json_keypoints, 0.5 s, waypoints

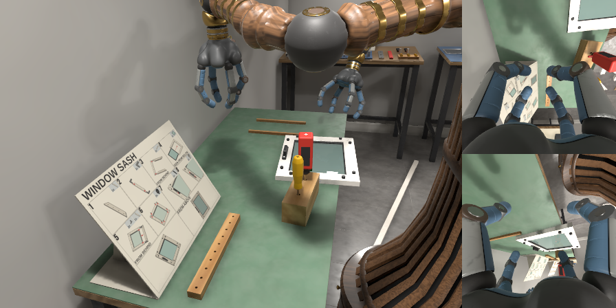R 348 -366 95, 26 46 -85, -31 87 38, 149, tips 0 -84 179, 85 0 179, 0 84 179, -84 0 179. L 717 180 317, -1 -1 -100, -77 -63 1, 51, tips 0 35 179, 36 0 179, 0 -35 179, -35 0 178. Base. Camera 442 1147 653, 23 -86 -46, -97 -23 -6
{"right": {"points": [316.7, -421.3, 196.8, 374.1, -440.4, 63.0, 322.3, -292.6, 126.5], "thumb": [0.0, -84.3, 179.2], "index": [84.7, 0.2, 179.3], "middle": [0.0, 84.3, 179.2], "ring": [-84.1, -0.2, 179.1]}, "left": {"points": [718.2, 180.9, 437.2, 689.7, 157.5, 317.6, 744.8, 202.7, 316.8], "thumb": [0.0, 35.5, 179.0], "index": [36.0, 0.3, 179.2], "middle": [0.4, -35.5, 178.9], "ring": [-35.4, 0.2, 178.4]}, "base": [0.0, 0.0, 0.000]}

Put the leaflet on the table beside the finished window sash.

{"right": {"points": [316.8, -421.2, 197.0, 374.2, -440.5, 63.2, 322.3, -292.4, 126.8], "thumb": [0.0, -84.4, 179.2], "index": [85.1, 0.2, 179.2], "middle": [0.0, 84.5, 179.2], "ring": [-84.5, -0.2, 179.1]}, "left": {"points": [825.7, 339.7, 437.6, 798.2, 317.3, 317.6, 852.8, 363.0, 317.6], "thumb": [0.0, 35.1, 178.7], "index": [36.1, 0.4, 179.1], "middle": [0.4, -35.7, 178.5], "ring": [-35.0, 0.0, 178.5]}}
